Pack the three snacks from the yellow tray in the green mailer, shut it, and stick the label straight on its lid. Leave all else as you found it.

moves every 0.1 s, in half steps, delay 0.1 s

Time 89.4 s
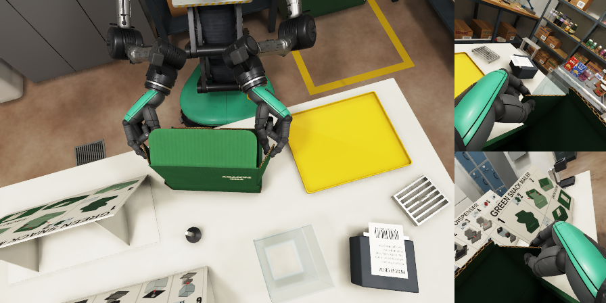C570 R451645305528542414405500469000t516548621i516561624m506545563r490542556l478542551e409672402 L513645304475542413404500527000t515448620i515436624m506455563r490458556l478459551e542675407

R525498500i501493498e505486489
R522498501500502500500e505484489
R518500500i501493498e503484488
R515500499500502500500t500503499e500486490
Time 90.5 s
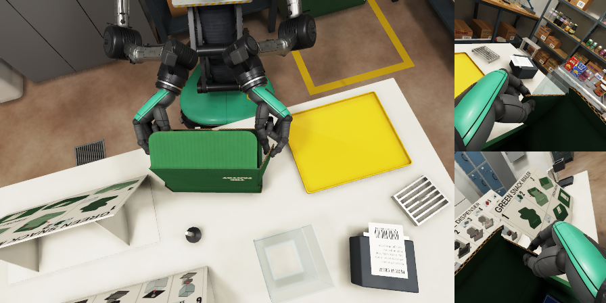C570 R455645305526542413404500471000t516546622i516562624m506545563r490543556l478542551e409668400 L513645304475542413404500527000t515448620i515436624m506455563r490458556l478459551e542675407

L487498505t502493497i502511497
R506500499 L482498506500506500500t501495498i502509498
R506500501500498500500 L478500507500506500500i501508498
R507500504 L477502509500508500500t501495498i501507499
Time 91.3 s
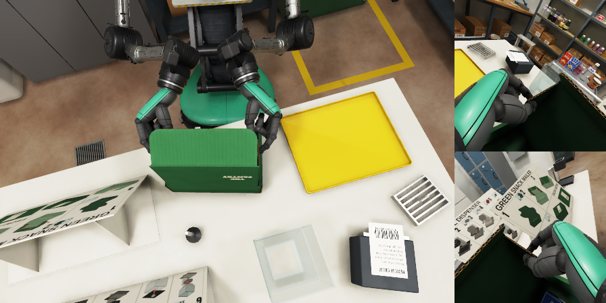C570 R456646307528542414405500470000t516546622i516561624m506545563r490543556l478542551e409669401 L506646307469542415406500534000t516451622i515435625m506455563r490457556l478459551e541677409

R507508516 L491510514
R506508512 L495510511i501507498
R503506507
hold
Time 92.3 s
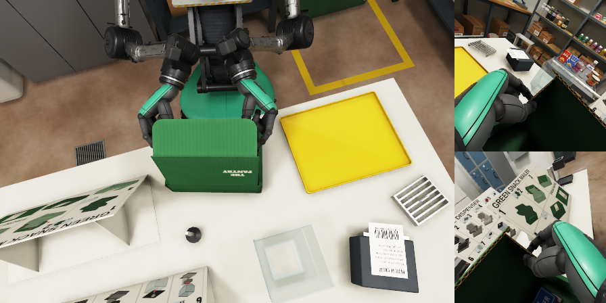C570 R457648310528542414405500469000t516546622i516562624m506545563r490543556l478542551e408672402 L505648311468542415406500535000t516451622i515434625m506455563r490457556l478459551e542680412

R505522524496496499500 L500522525500502500500
R504528528494492499500 L502530525500506500500
R502532529495490497500e467520529 L504534526502510500500
R498534526495488497500 L507534524500510500500t499494497
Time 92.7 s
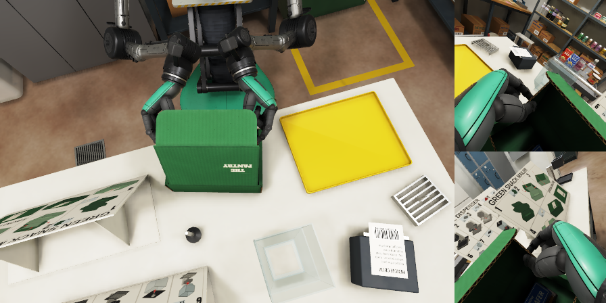C570 R457652316531539413406500467000t516545622i516562624m506545563r490543556l478542551e403676407 L505653316466542416407500537000t516451622i516434625m506455563r490457556l478459551e546683417

R497532522495486497500 L510534521500510502500
R494532517494486499500 L510532517498512501500
R493528515496488499500 L511528513498512501500
R493522511497488497500 L510522509500510502500
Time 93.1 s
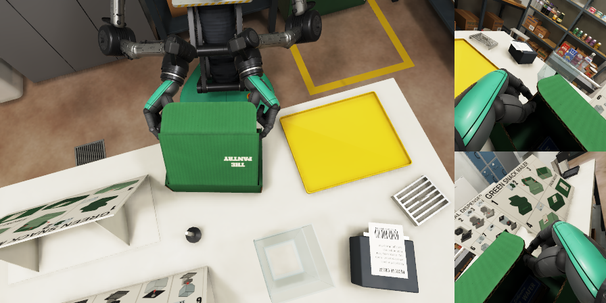C570 R456658320539534414409500459000t515545622i516562624m506545563r490543556l478542551e396679414 L507660320460541418410500544000t515451622i516434625m506455563r490457556l478459551e552686425

R495514505499490498500 L507516504500508500500
R497508503 L504508501500506500500
L502504500
hold
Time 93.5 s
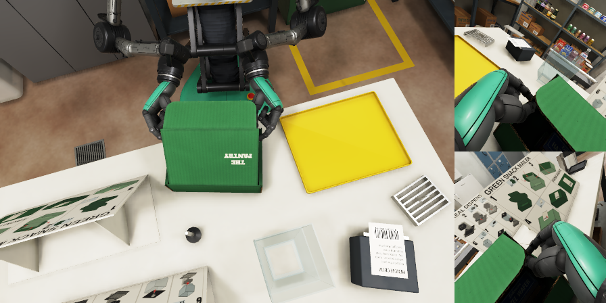C570 R455660322543533416411500454000t515545622i516562624m506545563r490543556l478542551e393680416 L508662321456540420413500548000t514451622i516434625m506455563r490457556l478459551e555687427

hold
Rt500505498i500495499
Rt500502500i500498500 Lt502493497i501507498
Rt500499500i500501500
Rt500499500i500501500
R500500498t500498500i500502500
Rt500497500i500502500
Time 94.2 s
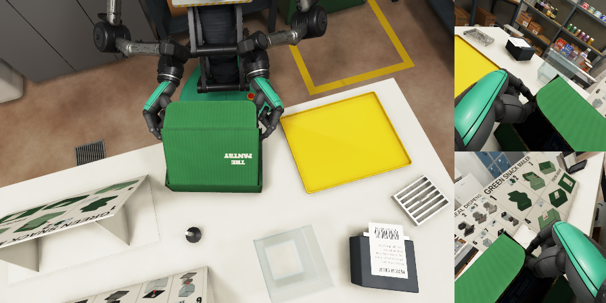C570 R456661322543533416411500454000t515544622i516564625m506545563r490543556l478542551e393680416 L508662321456540420413500548000t515451622i516434625m506455563r490457556l478459551e555687427

Rt500497500i500503500
hold
hold
Rt500495501m500499503r500499502l500499501
R500500502t500490501m500499507r500497503l500500503
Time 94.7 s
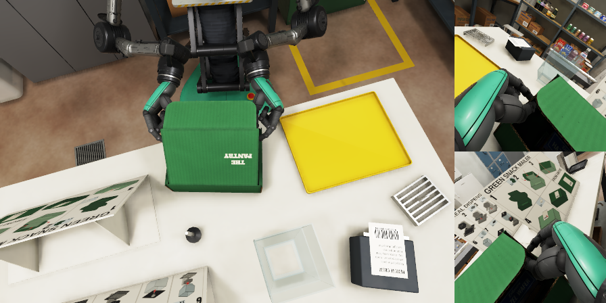C570 R456661321543533416411500454000t515541622i516567625m506545563r490543556l478542551e393680416 L508662321456540420413500549000t515451622i516435625m506455563r490457556l478459551e555687427

R499502512t500489501m500498507r500499505l500499503
R498504526t500492501i499499501m500498505r500499503l501498506
R496506544t500495501m500499504r500500502e481506520
R493506558501500502500t500495501i499501501r500499505l500500503e476506523
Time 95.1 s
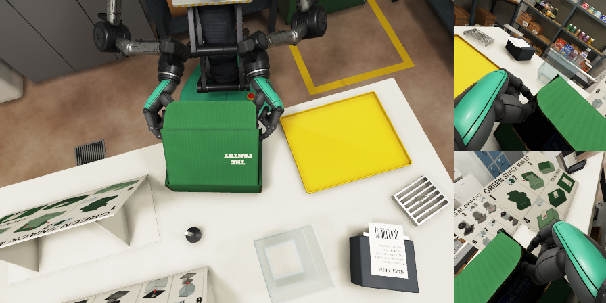C570 R455661325543533416411500454010t515529624i515567625m506542570r490541561l478540556e391681419 L508662321456540420413500549000t515451622i516435625m506455563r490457556l478459551e555687427

R477496563513502507500i500501500l500500502e476500515
R462482557525502514500m500501502r500500504e479490501
R462468540527496525500t500496500i500503500e476476486
R470458524521486536500t501499500i500501500r500500501e472464477 Lt501492497i500506499
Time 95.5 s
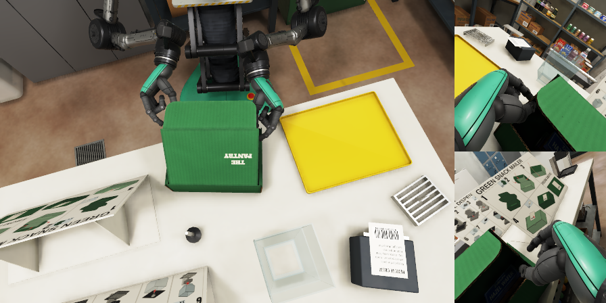C570 R449659338540548422411498454016t515525625i515569626m506543573r490540566l478539559e386679420 L508662321456540420413500549000t515451622i516435625m506455563r490457556l478459551e555687427

R483454510511478540500t501496500i500503500e468460478
R493456503503472540500t500499500i500501500e467460484
R500458498499468539500t500496500i500503500e463460490
R503458497498466536500t500499500i500501500e463458491
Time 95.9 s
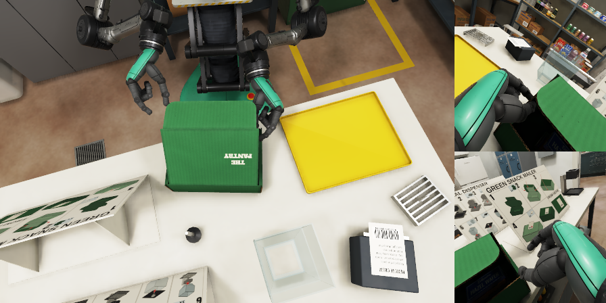C570 R447652339537561430422479441020t515522625i515571626m506543574r490540566l478539559e379671416 L508662321456540420413500549000t515451622i515434625m506455563r490457556l478459551e555687427

R503456497496466536500t500496500i500504500l501500501
R502458499496466536500t500499500i500501500
R502458499495466538500t500496500i500503500
R505456497497466538500t500499500i500501500
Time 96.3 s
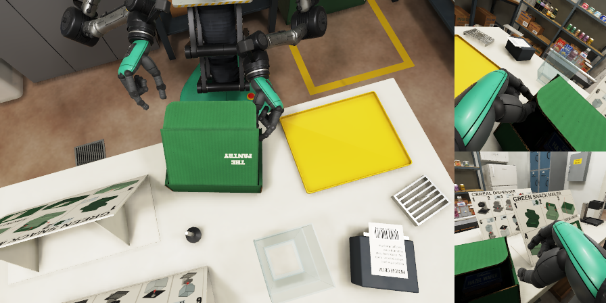C570 R448644339536569437447459426024t515520625i515574626m506543574r490540566l479539560e373663415 L508662321456540420413500549000t515451622i515434625m506455563r490457556l478459551e555687427

R507458496500468537500t500496500i500504500
R512458494502468535500t500499500i499501500
R519460490509468533500t500496500i499504500
R528464484518470531500t500499500i500501500
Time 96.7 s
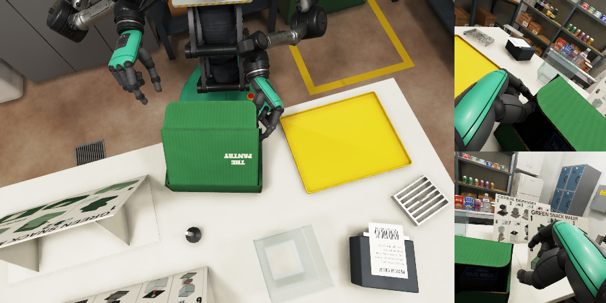C570 R449636339529578444478449417028t515517625i515577626m506543574r490540566l479539560e371654411 L508662321456540420413500549000t515451622i515434625m506455563r490457556l478459551e555687427

R542472477529476525500t500494500i500505500e548448435
R554482471541484520500t500498500i500501500e570446426
R561492467546492515500t500494500i500506500e587446426
R563498465549496509500t500498500i500502500
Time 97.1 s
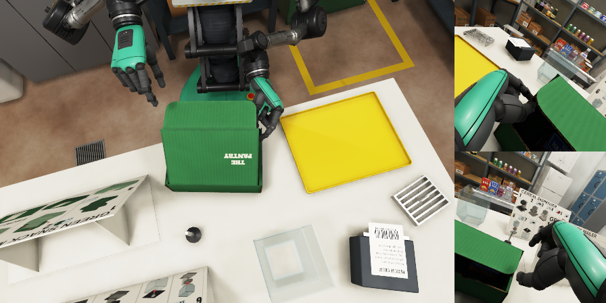C570 R458632334521592468499467406034t515513625i515581626m506543574r490540566l479539560e384643397 L508662321456540420413500548000t515451622i515434625m506455563r490457556l478459551e555687427

R563502465550500507500t500494500i500506500
R563504465548502507500t500497500i500503500
R571512467538502505500t500495500i500505500
R575520470528502504500e585456481
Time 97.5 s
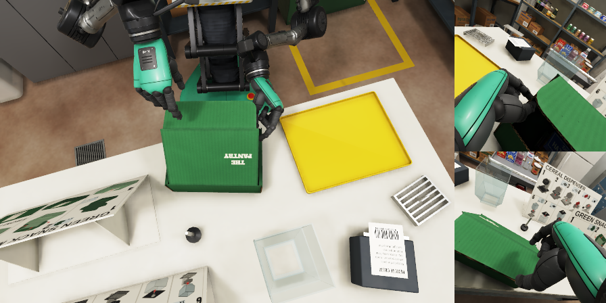C570 R471633329515599501500501400042t515508625i515586626m506543574r490540566l479539560e405633388 L508662321456540420413500548000t515451622i515434625m506455563r490457556l478459551e555687427

R561522477514502501500e552462489
R539516482e521472497
R517510490498502500500 Lt502491496
hold
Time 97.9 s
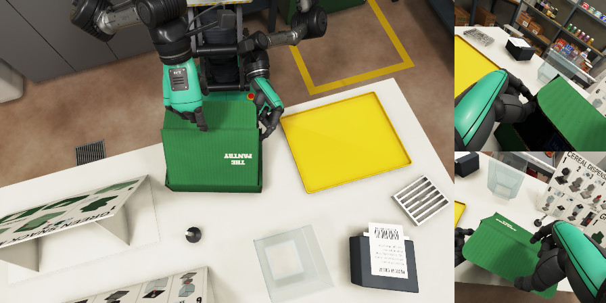C570 R482637325514598511499511401046t515505625i515589626m506543574r490540566l479539560e413627386 L508662321456540420413500548000t515451622i515434625m506455563r490457556l478459551e555687427

hold
R500500500
R500502500i500501500
R500516500496500499500t500505500i500496500m500500499r500500499l500500499e485502501
R500530500492500500500t500499500i500501500m500500501e470504503
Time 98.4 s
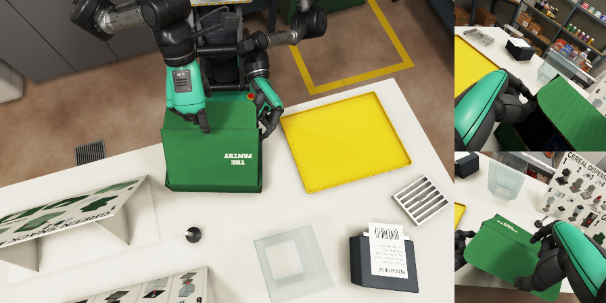C570 R482638325514599510499510401046t515505625i515589626m506543574r490540566l479539560e412627386 L508662321456540420413500549000t516450622i515434625m506455563r490457556l478459551e555687427

R500532502488500499500t500504500i500497500m500500499
R499524504488500499500t500498500i500502500m500500501r500500501l500500501 Lt501494497i501505499
R499514504492500500500r500500501 L502500500t500498499i500502500
R501506502494500501500i500503500 L503500503t500501500i500499500
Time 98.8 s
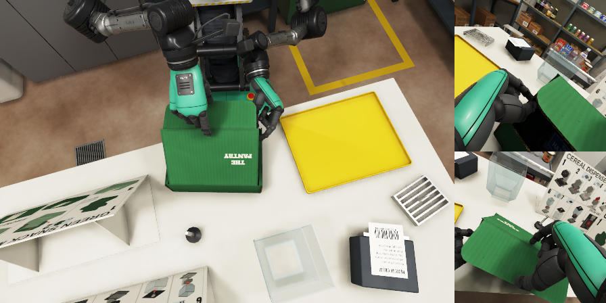C570 R482643325514599502499502400044t515507625i515588626m506543574r490540566l479539560e407630387 L508662321456540420413500548000t516451622i516434625m506455563r490457556l478459551e555687427

R500506502487500501500t501503500i501497500m500500499r500500499l500500499 L505502522t500501500e515500514
R500510502479500501500t501509500i501491500m500500497r500500497l500500497 L510502543t500501500i500498500e524502528
R499514504469500501500t501512500i501489500l501500497 L524500557502500499500t500502500i500497500e536502541
R501516506465500500500t500505500i500496500m500500497r500500497 L543498553505502497500e545496543
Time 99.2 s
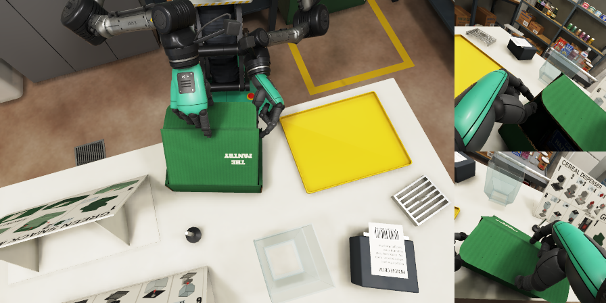C570 R482645325513599491499491400039t515510625i516585626m506543572r490540564l479539558e403633388 L509663327455541420413500549000t516453623i515432625m506455563r490457556l478459551e559687432

R501520506463500502500t500505499i500494499m500500497r500500497l501500498 L569490522507510496500t500508501i500499500m500501504r500501502l500501502e564478533
R499522504463500502500t500504499i500494499 L588482485512518494500t500514501i500501500m500501506r500502506l501502505e576460516
R500522502461500501500t500502500i500496500m500500499r500500499 L584468456512526493500t500513501i500503500m500500506r500501504l500501504e571446494
R500524500461500501500t500498500i499500500m500500503r500500502l500500502 L568462444510530494500t499509501i499504500m500500506r500503504e558442479
